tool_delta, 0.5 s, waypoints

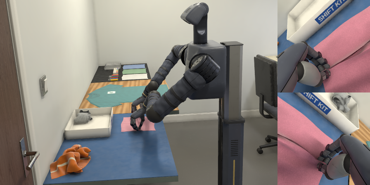R -46 734 2118, -2 100 0, -100 -2 -1, 0, tips 16 37 123, 22 52 125, 4 53 125, -13 48 122, -28 51 109. L -46 734 1902, -2 100 0, 100 2 0, 0, tips 16 -37 123, 21 -52 125, 4 -53 125, -12 -49 121, -28 -51 109. Base. Camera 748, -1 26 97, 100 6 0

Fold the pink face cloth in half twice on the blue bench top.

R499501492501500500499t501514495i499492497m501497498r500501500l500499500 L499500492499500500499t501485495i499509497m500504498r500501500l500502500 B500500500
